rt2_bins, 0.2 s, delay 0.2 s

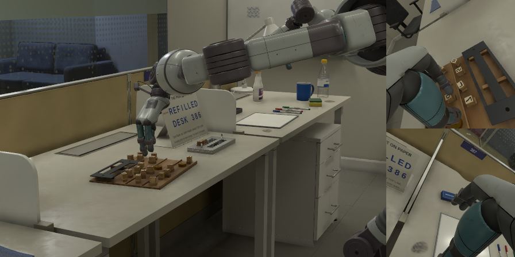R 647 -248 288, 0 0 -100, 100 0 0, 119, tips 21 -14 152, 30 130 154, 6 130 155. L 676 529 80, 1 -1 -100, 35 -94 1, 15, tips 22 -33 153, 23 -83 155, 9 -54 93. Base. Camera -602 2032 555, 58 -79 -20, -81 -59 0

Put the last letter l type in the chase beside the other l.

0 128 128 128 128 128 128 0 128 128 128 128 128 128 128 128 128 127 133 121 128 128 130 223 128 128 128 128 128 128 128 128 128 128 128 128
